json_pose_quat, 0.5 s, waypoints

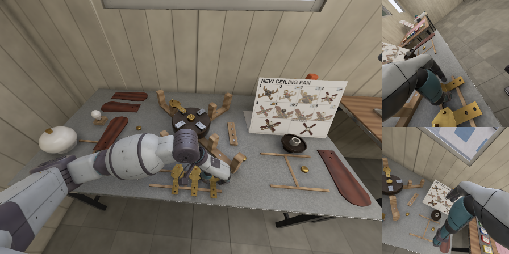R 498 -337 510, 0 0 -100, 100 0 0, 119, tips 21 -14 152, 30 130 154, 6 130 155. L 443 -48 32, 1 1 -100, -9 100 1, 20, tips 21 -30 153, 23 -86 154, 9 -54 93. Base. Camera 219 13 613, 66 11 -75, 16 -99 0
{"right": {"position": [0.498, -0.337, 0.510], "rotation": [0.000, -0.707, -0.708, 0.002], "gripper": 0.119, "thumb": [0.021, -0.014, 0.152], "index": [0.030, 0.130, 0.154], "middle": [0.006, 0.130, 0.155]}, "left": {"position": [0.443, -0.048, 0.032], "rotation": [0.003, -0.045, 0.999, 0.003], "gripper": 0.020, "thumb": [0.021, -0.030, 0.153], "index": [0.023, -0.086, 0.154], "middle": [0.009, -0.054, 0.093]}, "base": [0.000, 0.000, 0.000]}

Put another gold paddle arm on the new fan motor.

{"right": {"position": [0.497, -0.337, 0.511]}, "left": {"position": [0.443, -0.048, 0.018], "rotation": [0.004, -0.045, 0.999, 0.002], "index": [0.023, -0.087, 0.154]}}
